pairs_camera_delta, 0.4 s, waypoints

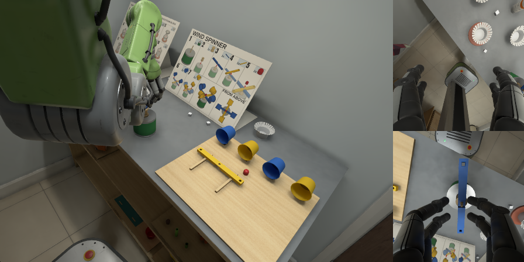R -171 -108 773, -12 76 64, -93 -32 20, 33, tips 18 -25 146, 18 24 146, -18 25 147, -18 -25 147. L -464 -276 773, -12 77 63, 99 4 14, 126, tips 18 74 147, 18 -74 147, -18 -74 147, -18 74 147. Base. Camera 568, 12 -76 -63

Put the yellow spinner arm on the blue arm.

R: position x=+119 y=+44 z=-59 rotation rx=+2.8 ry=-20.0 rz=-16.7 grip=+1 thumb thumb_x=+0 thumb_y=+1 thumb_z=+0 index index_x=+0 index_y=+0 index_z=+0 middle middle_x=+0 middle_y=+0 middle_z=+0 ring ring_x=+0 ring_y=+0 ring_z=+0 | L: position x=+0 y=+0 z=-1 rotation rx=+0.1 ry=+0.0 rz=+0.1 | base forward=+0 left=+0 turn_left=+0.0
